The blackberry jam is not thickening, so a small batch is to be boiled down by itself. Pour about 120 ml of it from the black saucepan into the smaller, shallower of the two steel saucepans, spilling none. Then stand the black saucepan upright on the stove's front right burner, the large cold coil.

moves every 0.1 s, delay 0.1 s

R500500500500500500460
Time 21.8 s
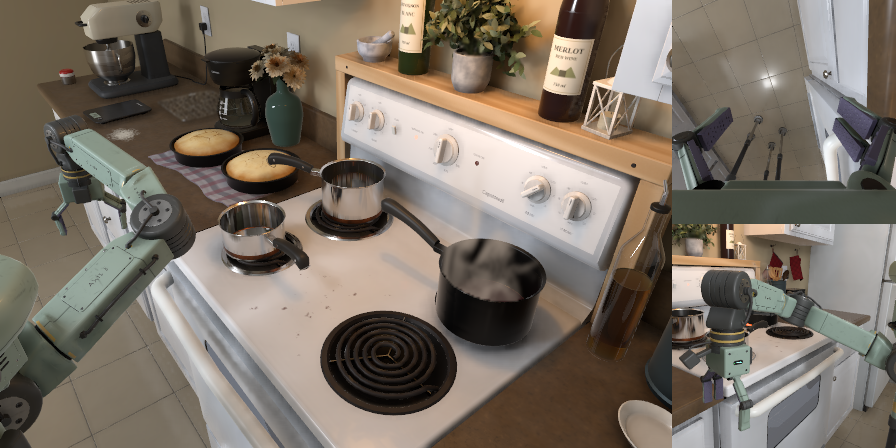C533 R355661497495600503594503535120e422621436

R501498500500501500460
R503495499501504499460
R506491498502507498460
R509487498503510498464
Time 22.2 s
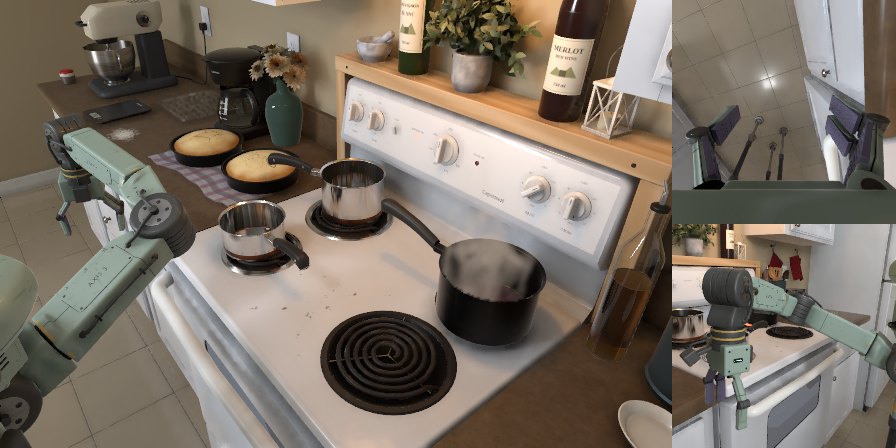C533 R356660497496600504595502531102e422620435

R515481497504515497500
R520476495506519496500
R527471493507523496500
R534469491508527496500e513485477
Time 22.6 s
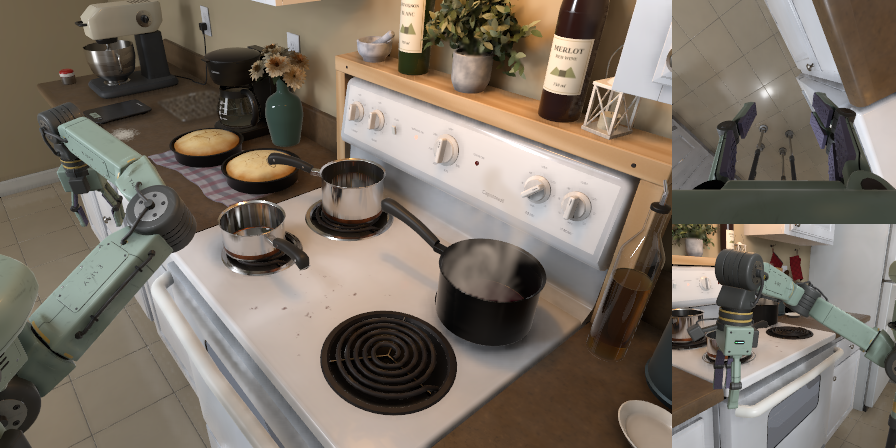C533 R363651495503599512600496507070e425613430

R541468490509530497500e517491476
R547468489510531498500e518487469
R550470487509530498500e516483464
R553471486509530499500e515484462
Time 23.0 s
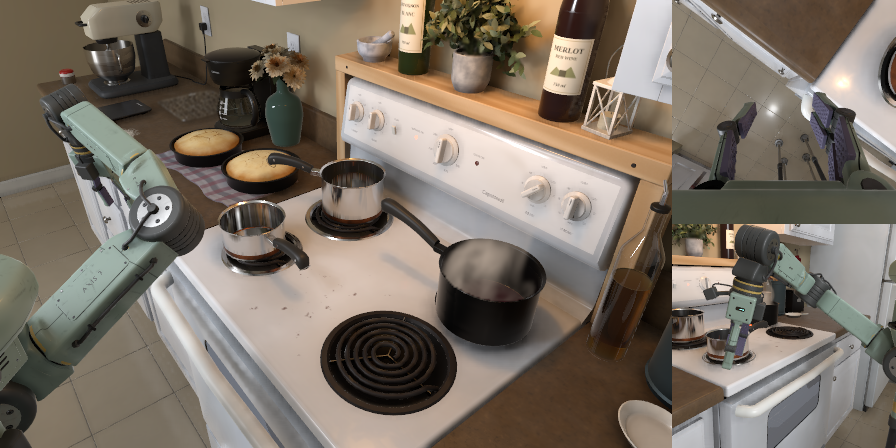C533 R381637491514597522593495463070e432607418

R554475486509528500500e515488462
R556477485509528500500e514491462
R556479484509527500500
R556482485509525501500e512498467
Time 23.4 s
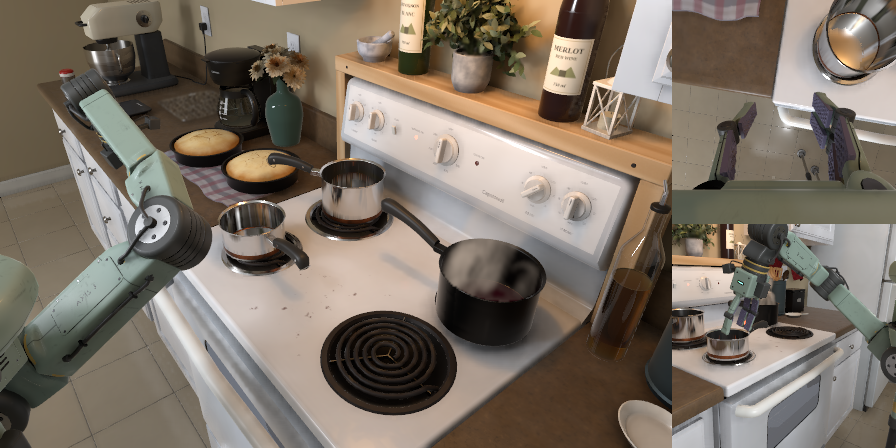C533 R405626485524593527569503428070e439602401

R559483485509525501500e516510475
R558485484508524501500e516514481
R558488485508524502500e514513481
R558489485508523502500e512513482
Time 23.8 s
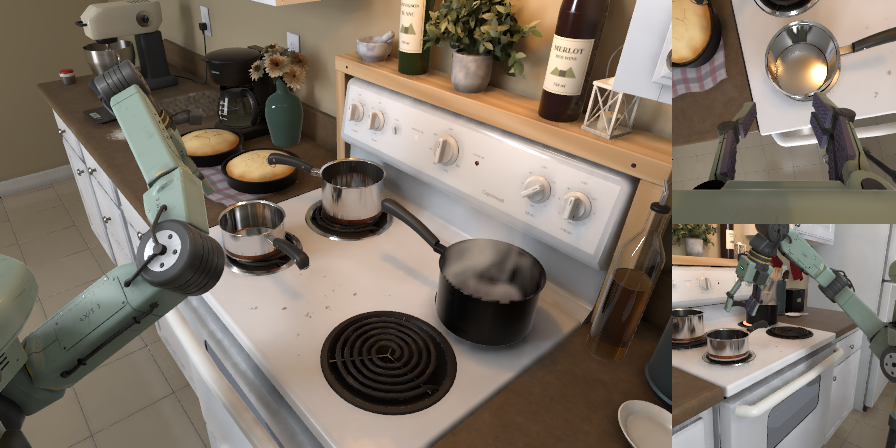C533 R430619478532590529538516409070e445605389

R560490484508523501500e510511481
R560492484508523501500e509511483
R558493484508522502500e507509485
R559495485508522502500e505506486
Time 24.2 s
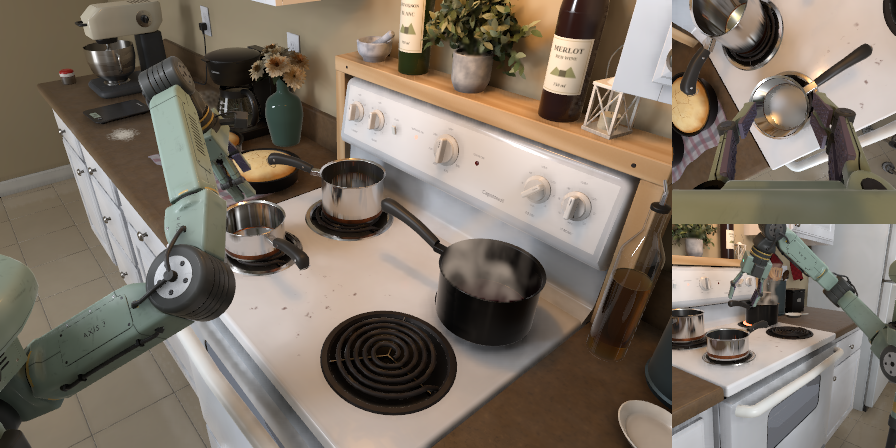C533 R456615471538588528504528404070e450610381

R561496485508522501500e504504486
R560497485508521501500e503504489
R559498485509521501500
R561500485509522501500
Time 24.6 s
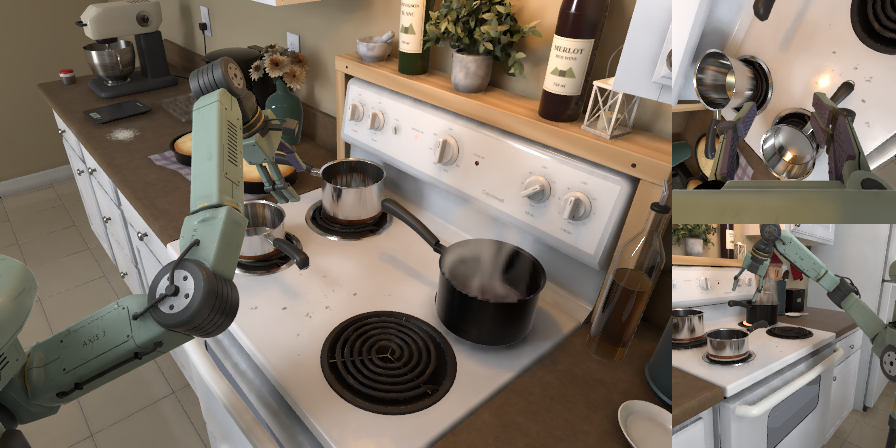C533 R482613465544586525473539412070e452612376

R560502486509522501500
R560503486509522500500
R558505487509522500500e502506508
R555507489509521500500e503509513
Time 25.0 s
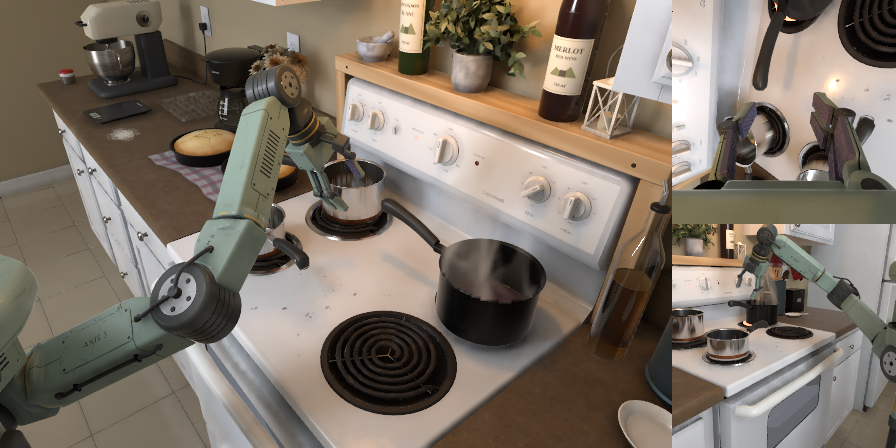C533 R509614458549584521445549432070e452613375

R548509492508518500500
R542509493507516499500
R532508496505513498500
R523507498503509498500
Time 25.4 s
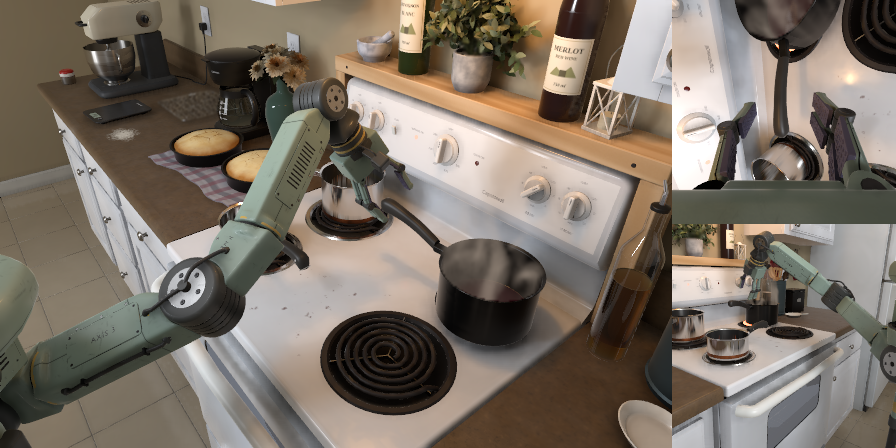C533 R528618454553583516429554455070e453616381

R514505501502505499500
R507502501
R503501501500501499500
hold
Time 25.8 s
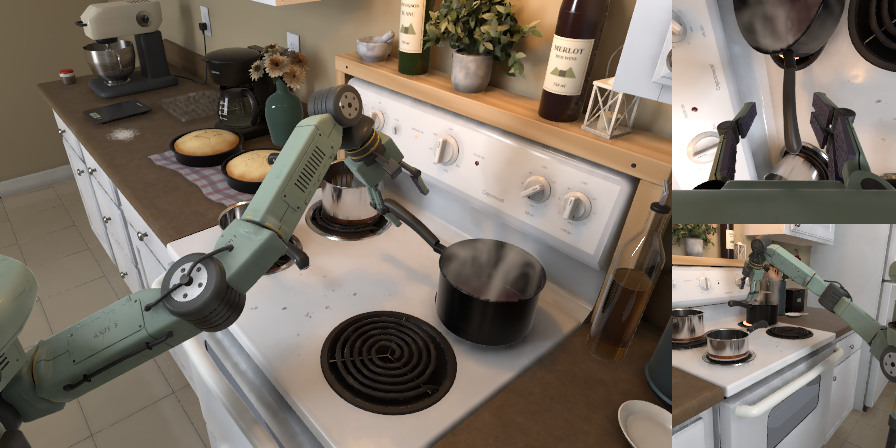C533 R534620454555582514427556461070e453617384

hold
hold
R500500500500500500492
R501505501
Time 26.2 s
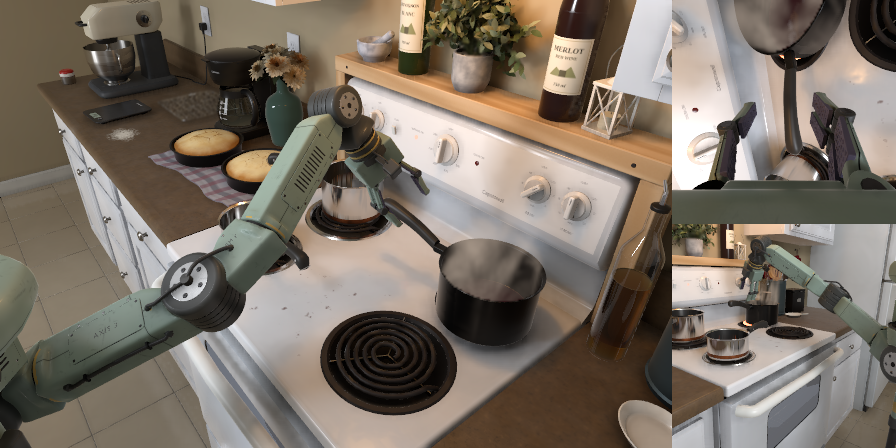C533 R534620454556582514427556461070e453617385

R503511501500500500485
R508521502
R513529503501500500488
R515531503
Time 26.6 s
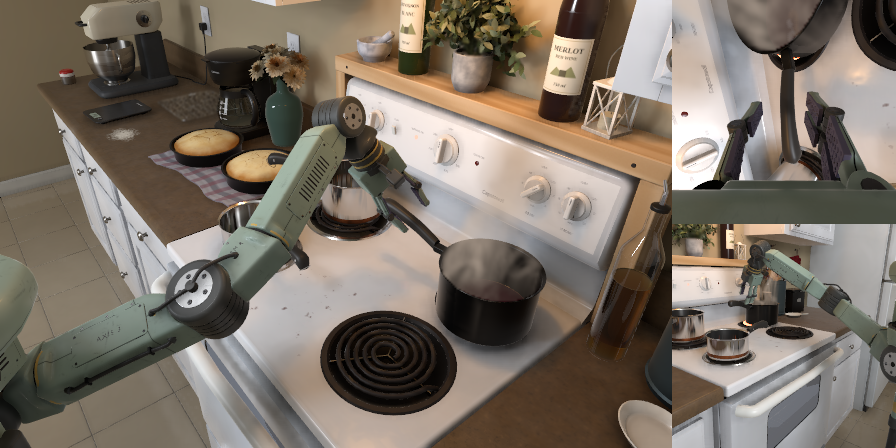C533 R537626455555582514427556461054e454619384

R516529503500501500488
R512520503
R508513502
R504505501
